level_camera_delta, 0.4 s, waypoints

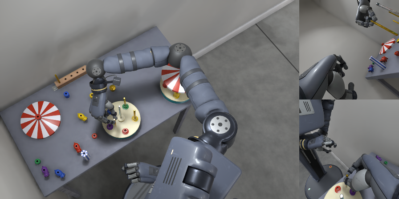R -93 1229 373, 48 84 -24, -45 0 -89, 0, tips 15 36 124, 16 54 125, 6 45 62, -10 43 55, -22 42 51. L -36 1286 171, -79 60 -15, 62 75 -24, 25, tips 16 -19 107, 17 -75 107, 6 -43 74, -10 -40 66, -21 -39 59. Base. Camera 2216, 4 94 35, 100 -4 0

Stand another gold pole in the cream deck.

R534511486500470499501t501512496i502488495m500500500r500500500l500500500 L500500500500500500499t500499500i500500500m500500499r500500500l500500500 B500500500
